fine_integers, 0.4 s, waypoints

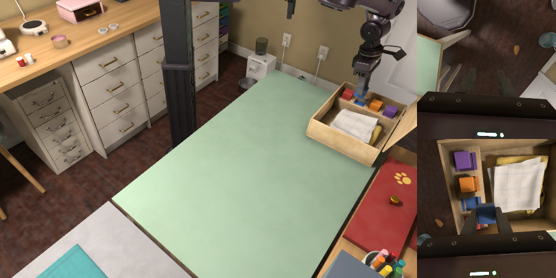R 570 -190 131, 13 -11 -99, -60 -80 1, 33. L 361 281 187, 6 -2 -100, 33 95 0, 41. Base. Camera 112 -1084 759, -7 69 -72, 100 9 -1
56963,-18993,13094,29170,-9627,2482,3297,36103,28100,18662,5085,30322,-192,4098,0,0,0

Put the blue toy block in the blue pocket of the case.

58866,-17043,12285,29247,-9451,2543,0,36114,28083,18657,5082,30322,-188,4098,-5,5,6
